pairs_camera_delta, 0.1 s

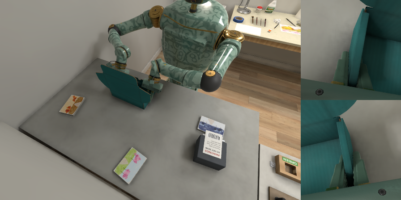R -214 -87 901, -26 89 38, -88 -38 27, 9. L -13 2 854, -25 89 39, -89 -37 27, 10. Base. Camera 707, 0 -60 -80

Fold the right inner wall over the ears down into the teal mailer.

R: position x=-2 y=+16 z=+19 rotation rx=+0.4 ry=+0.5 rz=+0.2 grip=-1 | L: position x=-1 y=+10 z=+7 rotation rx=-1.5 ry=-0.3 rz=+0.2 grip=-1 | base forward=+0 left=+0 turn_left=+0.0
